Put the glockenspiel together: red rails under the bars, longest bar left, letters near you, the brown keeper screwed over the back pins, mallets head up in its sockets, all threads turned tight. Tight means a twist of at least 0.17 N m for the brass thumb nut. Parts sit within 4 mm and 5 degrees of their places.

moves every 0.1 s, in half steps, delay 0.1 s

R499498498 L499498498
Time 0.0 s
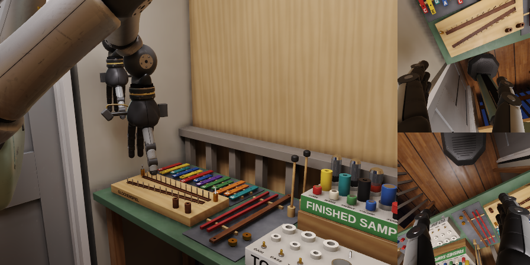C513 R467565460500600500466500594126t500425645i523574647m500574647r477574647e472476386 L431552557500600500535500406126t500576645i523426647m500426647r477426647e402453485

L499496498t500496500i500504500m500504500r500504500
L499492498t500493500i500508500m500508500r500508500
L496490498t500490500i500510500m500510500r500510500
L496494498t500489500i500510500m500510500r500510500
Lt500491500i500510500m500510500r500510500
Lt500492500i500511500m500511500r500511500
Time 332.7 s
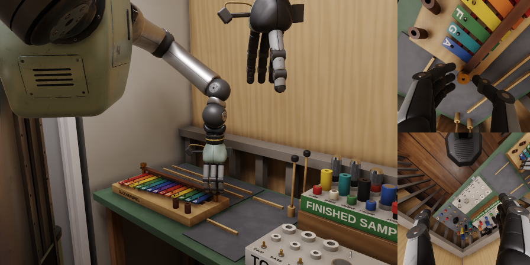C513 R533515420500600500497500600126t500425645i523574647m500574647r477574647e515426348 L510611526499600501510499599032t500526645i523476647m500476647r477477647e467496567

L497498500500396500500
L497498500500394500500
L499498498500394500500
L499498498500396500500e503500500
L497498497502396499500
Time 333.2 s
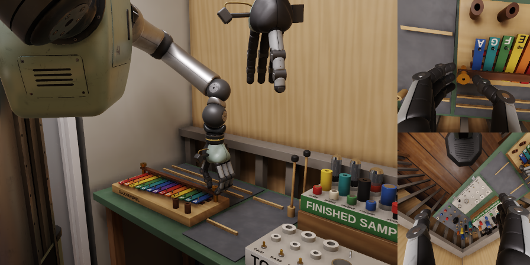C513 R533515420500600500497500600126t500425645i523574647m500574647r477574647e515426348 L510611526499600501422498563032t500526645i523476647m500476647r477477647e466497567

L497498497500394497500
L497498497499396498500
L499498498500396500500
L499498498500394500500
L499498498499394498500e503496500
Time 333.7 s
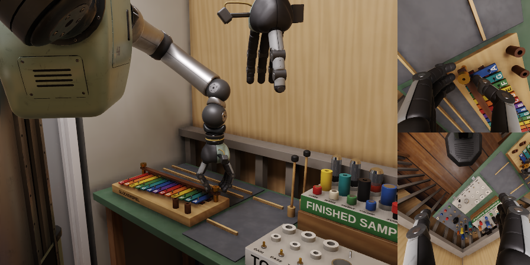C513 R533515420500600500497500600126t500425645i523574647m500574647r477574647e515426348 L510611526499600502405500469032t500526645i523476647m500476647r477477647e466498567

L499498498499402498500
L499498498500438500500
L496498498
hold
hold
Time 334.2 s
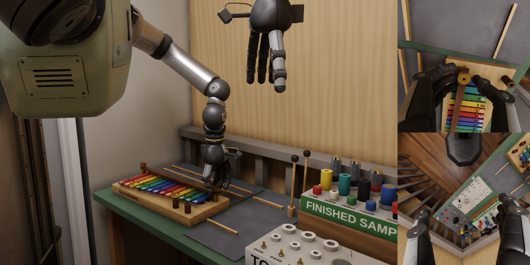C513 R533515420500600500497500600126t500425645i523574647m500574647r477574647e515426348 L510611526499600501437501423032t500526645i523476647m500476647r477477647e466497567

Lt500499500i500502500m500503500r500502500
Lt500495500i500505500m500506500r500505500
Lt500492500i500505500r500505500
Lt500496500i500505500m500506500r500505500
Lt500495500i500505500m500506500r500505500
Lt500499500i500501500m500501500r500501500
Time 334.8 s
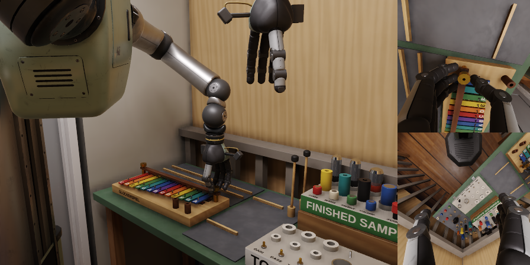C513 R533515420500600500497500600126t500425645i523574647m500574647r477574647e515426348 L510611526499600501436501423021t500521645i523482647m500482647r477482647e466497567

Lt500491497i500504499m500505498r500503499
Lt500483493i500507497m500509496r500507497
L499498498500506500500t500478490i500510496m500512495r500510496
L499498498500544500500m500513495
L500498500502584499500i500506498m500516494r500506498
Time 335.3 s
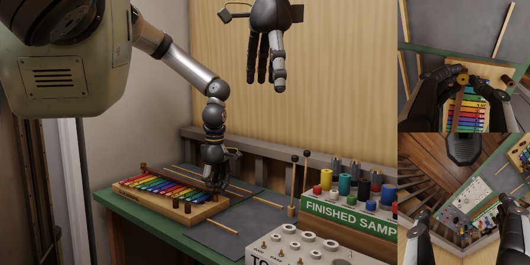C513 R533515420500600500497500600126t500425645i523574647m500574647r477574647e515426348 L510611526499600501432500427018t500517644i523490644m500481647r477491644e466497567

L501496502502602499500t500482492
L501496502500606500500t500484493i500501500r500501500
L503496500500606500500t500485494m500516495
L503496500500604500500t500486494i500499501r500499501
L503496497502606499500t500486495i500498501r500498501
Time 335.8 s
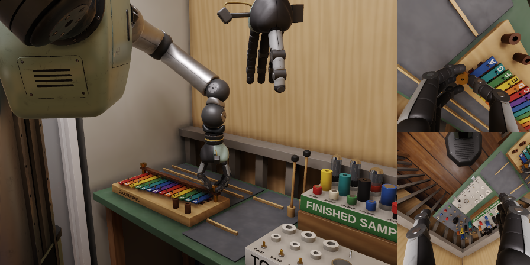C513 R533515420500600500497500600126t500425645i523574647m500574647r477574647e515426348 L509611526499600501401499513018t500516644i523494643m500481647r477494643e466497567

L503496497502606499500t500487495m500515495e509496498
L503496497500608500500t500488495
L502498496501608502500i500498501m500514496r500498501
L500498497501608502500t500489496m500513496
L499496496500606500500
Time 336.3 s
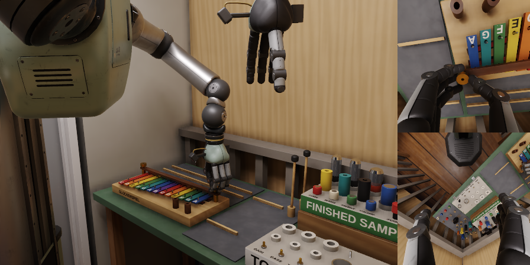C513 R533515420500600500497500600126t500425645i523574647m500574647r477574647e515426348 L510611527499600502457498590018t500517644i523492644m500481647r477492644e467496567

L499496496500606500500t500490496i500499500
L499498496500606500500r500499500e507496499
L499498496500606500500t500490496i500499500m500512496
L497498497502606499500r500499500
L497498497503608500500
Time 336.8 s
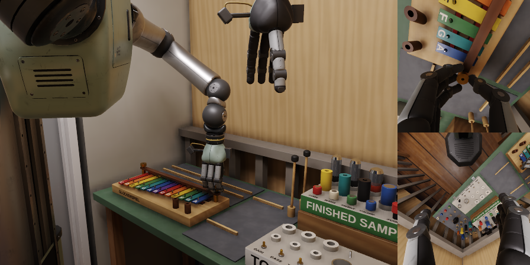C513 R533515420500600500497500600126t500425645i523574647m500574647r477574647e515426348 L510611527499600501552499585018t500517644i523491644m500481647r477491644e467496567

L497496497501606502500
L496498498501604502500
L496498498500606500500t500489496i500501500m500513496r500501500e506492500
L496496498500604500500
L496496498502606499500
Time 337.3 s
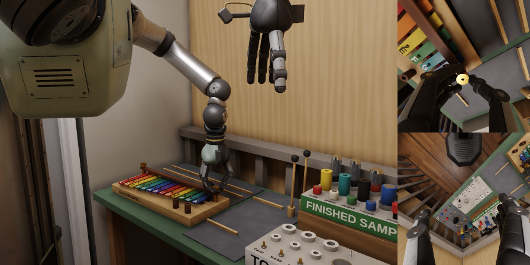C513 R533515420500600500497500600126t500425645i523574647m500574647r477574647e515426348 L510611526499600501600501502018t500517644i523491644m500481647r477491644e468495567

L494498500502606499500
L496498501501606502500
L496496501501606502500
L496498501500606500500
L497498503502604499500t500490496i500499500m500512496r500499500
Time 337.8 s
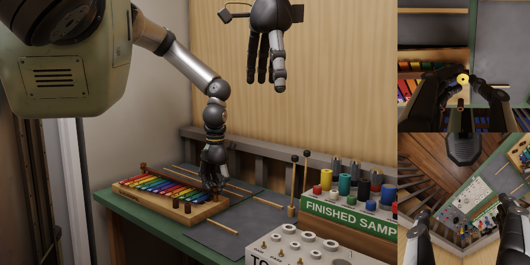C513 R533515420500600500497500600126t500425645i523574647m500574647r477574647e515426348 L510611526499600501555502417018t500517645i523491644m500481647r477491644e469495567

L497496503502604499500e507490499
L497496503503606500500
L498498501501598502500
L498498501500560500500
hold
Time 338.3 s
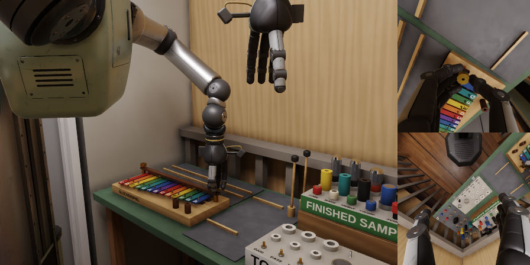C513 R533515420500600500497500600126t500425645i523574647m500574647r477574647e515426348 L510611526499600501464501407018t500518645i523490644m500482647r477490644e469493567

Lt500488496i500501500m500512496r500501500
hold
Lt500491497m500509497
Lt500497499i500499500m500503499r500499500
L500496503t500501500m500499500
Li500498500r500498500
L501498502502492499500t500501500i500498500m500499500r500498500
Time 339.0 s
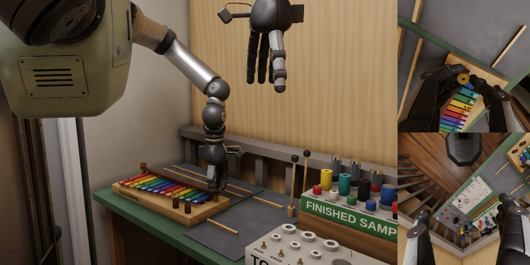C513 R533515420500600500497500600126t500425645i523574647m500574647r477574647e515426348 L510611526499600501463501407021t500519645i523490644m500481647r477490644e469493567

L500498500502456499500i500498500m500499500r500498500
L500498500500416500500t500502499i500496500m500497500r500496500
L499498498500398500500t500506499i500491501m500494500r500491501
L499498498500394500500t500506499i500490502m500496500r500490502
L499498498499396498500i500491502r500491502
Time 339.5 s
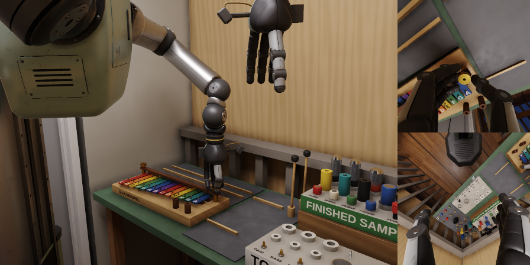C513 R533515420500600500497500600126t500425645i523574647m500574647r477574647e515426348 L510611527499600502525502403029t500524645i523484645m500477647r477484645e469494567

L499498498500394497500t500501500m500500499
L497498497500394500500e506502498
L497498497500396500500i500498500
L497498497500394500500r500499500
L497498497500394500500
